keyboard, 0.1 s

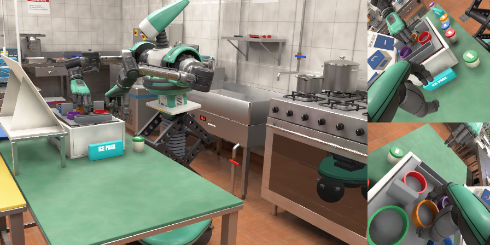R -438 385 1711, -6 100 0, 57 4 -82, 54, tips 16 11 124, 24 80 125, 6 81 126, -10 43 56, -22 42 51. L -233 348 1479, 1 100 0, 62 -1 -79, 40, tips 15 -19 124, 24 -74 125, 7 -74 125, -10 -40 66, -21 -39 59. Base. Camera 548, 1 24 97, 100 -3 0

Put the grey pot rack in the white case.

R> d2 f2 x14
